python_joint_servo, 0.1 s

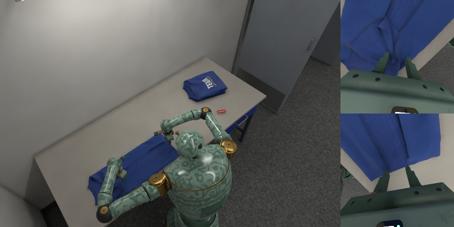R joints 103 13 -93 98 123 -106 29, 467 1 871, 0 0 -100, 100 0 0, 45. L joints 76 99 -64 131 126 -105 8, 344 422 894, -1 0 -100, -85 -52 1, 45. Torso joints 219. Base. Camera -379 385 2342, 57 -28 -77, -47 -88 -3
right.servo_j([1.800, 0.224, -1.616, 1.713, 2.145, -1.854, 0.507])
right.gripper.move(0.045)
left.servo_j([1.322, 1.733, -1.109, 2.294, 2.194, -1.829, 0.132])
left.gripper.move(0.045)
torso.move(0.219)
base.move(0.000, 0.000, 0.000)

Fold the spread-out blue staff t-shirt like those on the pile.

right.servo_j([1.840, 0.235, -1.636, 1.756, 2.168, -1.831, 0.640])
left.servo_j([1.319, 1.634, -1.038, 2.274, 2.255, -1.939, 0.109])
